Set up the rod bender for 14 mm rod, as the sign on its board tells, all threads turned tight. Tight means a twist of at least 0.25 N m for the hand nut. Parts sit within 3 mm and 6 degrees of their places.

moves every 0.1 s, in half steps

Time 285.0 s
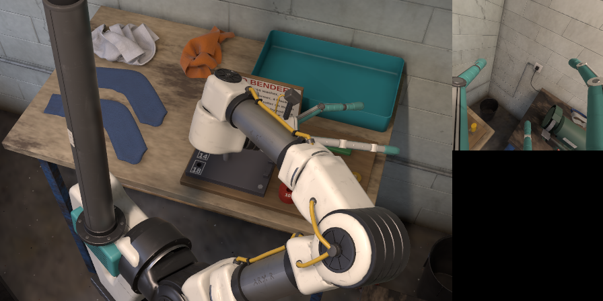C553 R564717417596529504501513401175t500404700i583548700m417548700e543671344

R496498500
R499504507499500503500t500506500i495497500m505497500
R503516519500500509500t500512500i490494500m510494500
R511534539500500518500t500511500i490494500m510494500
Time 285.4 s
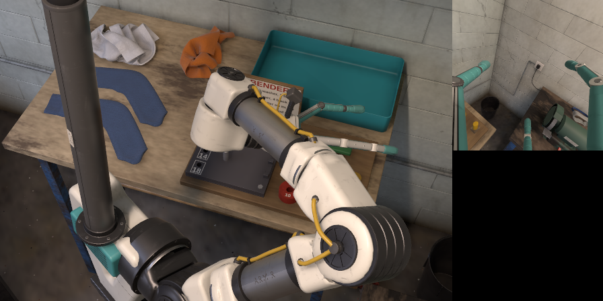C553 R565719419594533504500513401160t500414700i575543700m425543700e544672345

R520554560499500528500t500511500i491495500m509495500
R525568575499500537500t500511500i490495500m510495500
R529578582499500541500t500511500i491495500m509495500
R528582585500500540500t500511500i491495500m509495500e547544548
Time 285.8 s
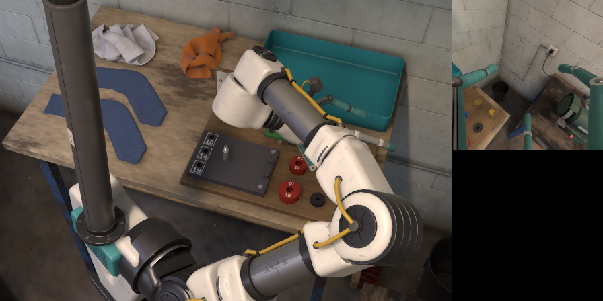C553 R569733432585553503497511401132t500428700i563536700m437536700e551677354

R530586584500500540500t500511500i491494500m509494500e545548549
R530586584499500541500t500511500i491494500m509494500e546552546
R531588583500500543500t500511500i490494500m510494500e548560545
R531590581500498543500t500511500i490495500m510495500e545564544
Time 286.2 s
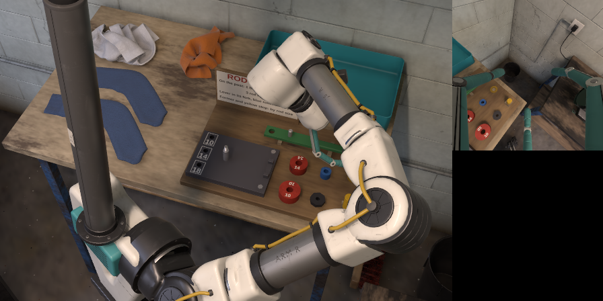C553 R574751447568573502493509401102t500444700i550529700m450529700e558685364

R530592579501500542500t500511500i490495500m510495500e544568542
R529594577501500542500t500512500i490494500m510494500e541570544
R530598575501500542500t500512500i490494500m510494500
R529600570500500543500t500512500i490494500m510494500
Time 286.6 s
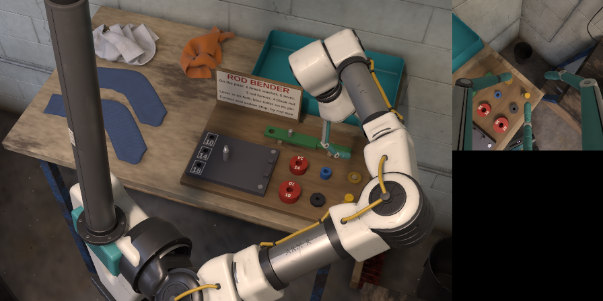C553 R578769461546589501491507401071t500460700i537521700m463521700e565697373

R528604567499500541500t500511500i489494500m511494500
R526606563499500541500t500506500i495497500m505497500
R525610557500500540500t500503500i495497500m505497500
R523612549500500540500t500505499i495497499m505497499
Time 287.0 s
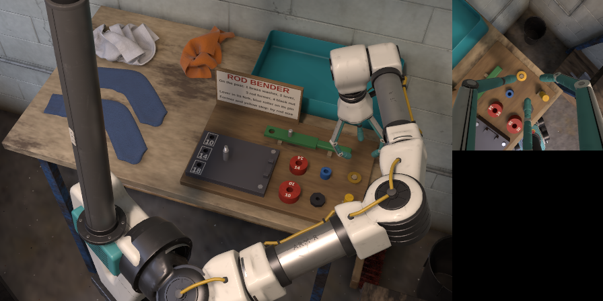C553 R582790472522598500489502401052t500468700i528516700m472516700e570712382

R518612540502500539500t500509498i489494497m511494497
R514598527501500533500t500499500i500500499m500500499
R507574514502500526500i503502501m496502501
R500544504501500515500
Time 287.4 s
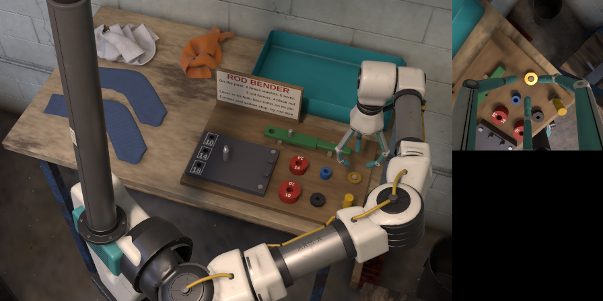C553 R583807476502600500489500401048t500469699i526515699m473515699e573727387

R498520501i502501501
hold
hold
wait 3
R494494501
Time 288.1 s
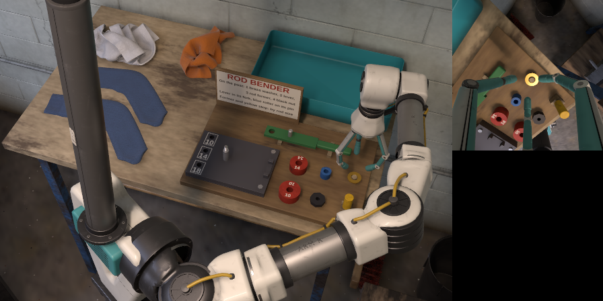C553 R584808476500600500489500401050t500469700i527516700m473516699e574729388

hold
hold
hold
hold
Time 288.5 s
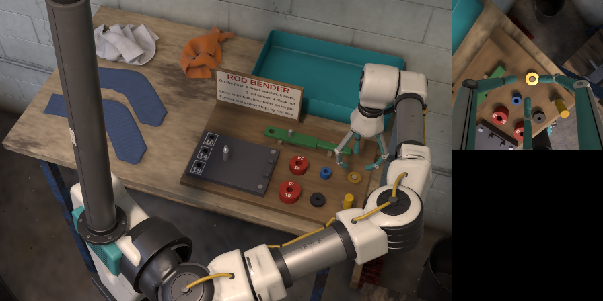C553 R583808477500600500489500401050t500469700i527516700m473516699e574729388

R496510488
R499526480e507508483
R500546478
R499558485
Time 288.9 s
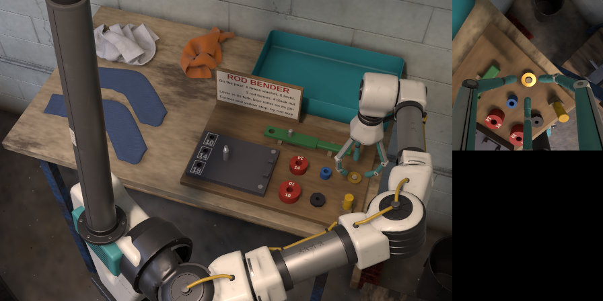C553 R583814474500600500489500401050t500469700i527516700m473516699e575730385

R496558493
R496546497
R497526499
hold
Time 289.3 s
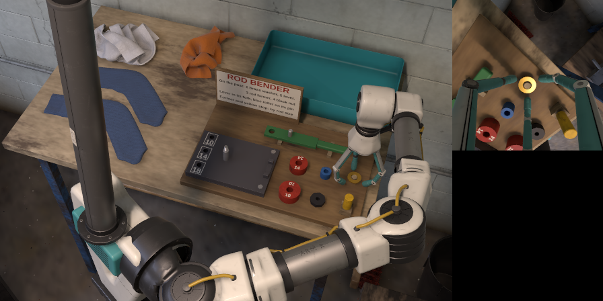C553 R583821473500600500489500401050t500469700i527516700m473516699e575734385

R497500499500500500500
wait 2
Rt500505500i496497500m504498500
hold
Rt500505500i495497500m504498500
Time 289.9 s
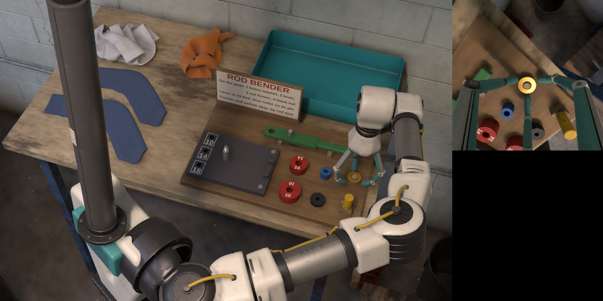C553 R583822473500600500489500401042t500473700i524513700m476514699e575735385

Rt500505500i495498500m504498500
Rt500505500i495498500m504498500
Rt500505500i495498500m504498500
Rt500500499i500499500m504498500
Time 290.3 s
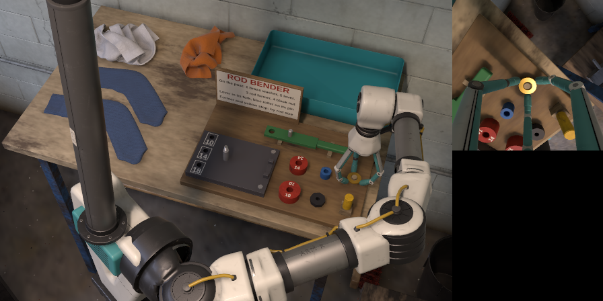C553 R583822473500600500489500401033t500477700i520512700m480512699e575735385

Rt500499499m504497500
Rt500504499i496497498m502498499
Rt500510498i488494496m507496497
Rt500513497i485492495m511494496
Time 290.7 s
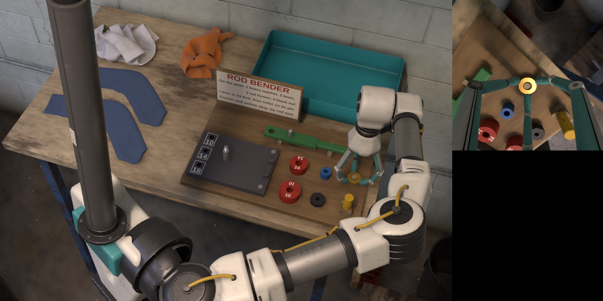C553 R583822473500600500489500401031t500478699i519511699m482511699e575735385

Rt500511497
R496488500i487492496
R496472500
R479454504
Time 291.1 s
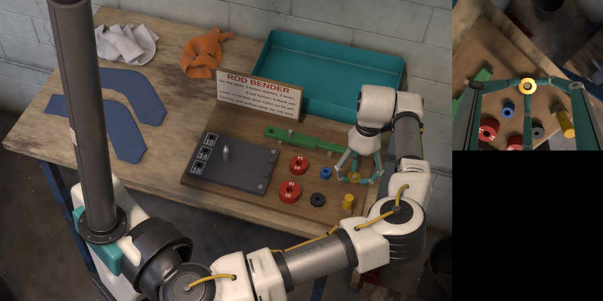C553 R583820473500600500489500401030t500479699i519511699m482511699e575734385

R453438509
R421436513
R397444519
R382456520
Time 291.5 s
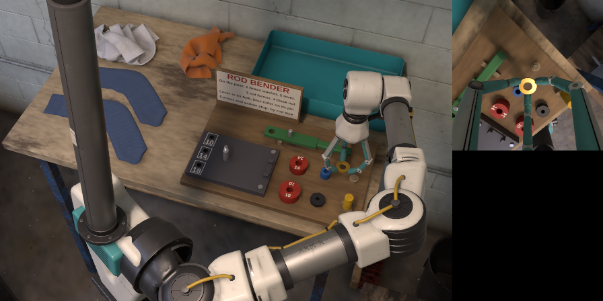C553 R572810475500600500489500401030t500479699i519512699m482511699e574728386

R377466523e482470534
R375470524e480476540
R374472522e477476543
R372472523
